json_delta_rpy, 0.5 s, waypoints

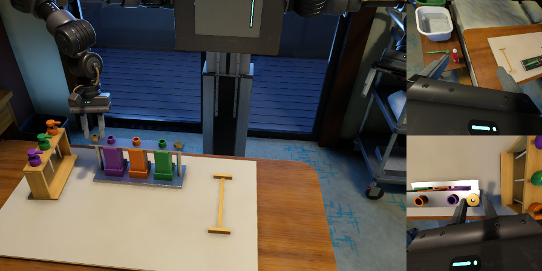R 477 -367 161, 28 5 -96, 19 -98 0, 34. L 479 427 348, 69 -34 -64, -42 -91 3, 110. Base. Camera 1289 56 820, -79 -9 -61, -12 99 1

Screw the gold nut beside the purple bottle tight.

{"right": {"position": {"x": 3.7, "y": 0.9, "z": -1.7}, "rotation": {"roll": -2.5, "pitch": 13.5, "yaw": 55.8}}, "left": {"position": {"x": 1.1, "y": 1.6, "z": -1.2}, "rotation": {"roll": -0.1, "pitch": 0.0, "yaw": 0.0}}, "base": {"forward": -0.1, "left": 0.0, "turn_left": 0.0}}
